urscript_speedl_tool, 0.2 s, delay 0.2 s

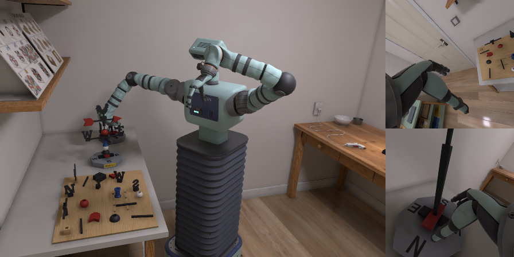R -510 730 1910, -32 87 38, 77 -1 64, 60, tips 12 -10 103, 13 88 104, 5 36 62. L 26 305 1129, 0 100 0, 62 0 79, 81, tips 13 10 103, 18 -89 104, 3 -90 105. Base. Camera 807, 1 34 94, 100 -4 0

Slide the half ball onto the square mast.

speedl(in_tool([0.001, -0.041, -0.202, 0.00, 0.00, 0.00]), a=5) # right
rq_move(64) # right
set_thumb([0.000, 0.000, 0.000]) # right
set_index([0.000, 0.000, 0.000]) # right
set_middle([0.000, 0.000, 0.000]) # right
speedl(in_tool([0.000, 0.000, 0.000, 0.00, 0.00, 0.00]), a=5) # left
rq_move(0) # left
set_thumb([0.000, 0.000, 0.000]) # left
set_index([0.000, 0.000, 0.000]) # left
set_middle([0.000, 0.000, 0.000]) # left
set_base([0.000, 0.000, 0.00])
